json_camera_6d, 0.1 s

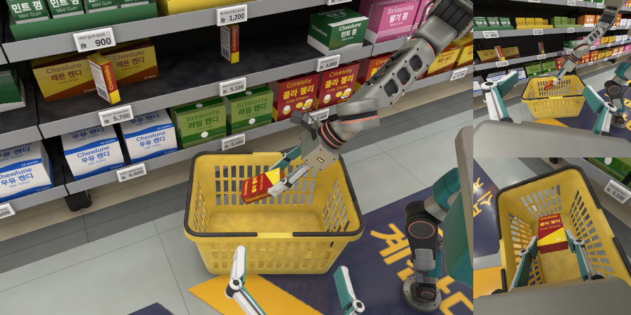R 100 56 930, -60 56 57, 9 -66 74, 62. L 80 151 537, 2 -61 79, 96 23 16, 144. Camera 929, 0 -74 -67
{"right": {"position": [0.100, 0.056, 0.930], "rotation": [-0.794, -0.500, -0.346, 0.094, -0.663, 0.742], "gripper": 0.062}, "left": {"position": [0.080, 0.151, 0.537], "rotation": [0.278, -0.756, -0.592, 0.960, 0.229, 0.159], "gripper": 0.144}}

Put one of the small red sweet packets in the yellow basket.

{"right": {"position": [0.102, 0.106, 0.976], "rotation": [-0.829, -0.466, -0.309, 0.094, -0.662, 0.744], "gripper": 0.060}, "left": {"position": [0.080, 0.152, 0.537], "rotation": [0.278, -0.756, -0.593, 0.960, 0.229, 0.159], "gripper": 0.144}}
